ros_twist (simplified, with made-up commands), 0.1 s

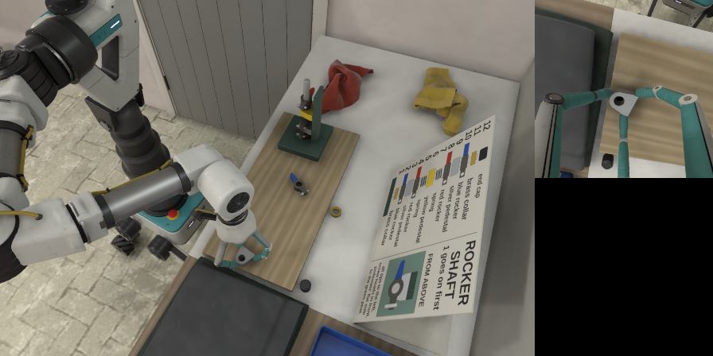R 548 -184 31, 0 0 -100, 19 98 0, 44, tips 0 -29 199, 25 14 199, -25 14 199. Camera 843 -463 937, -33 45 -83, 85 53 -5

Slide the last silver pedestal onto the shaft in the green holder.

twist: {linear: {x: 0.000, y: 0.000, z: 0.000}, angular: {x: 0.00, y: 0.00, z: 0.00}}
gripper: {position: 0.027}
thumb: {thumb_x: 0.000, thumb_y: 0.046, thumb_z: -0.013}
index: {index_x: -0.065, index_y: -0.039, index_z: -0.022}
middle: {middle_x: 0.064, middle_y: -0.039, middle_z: -0.022}
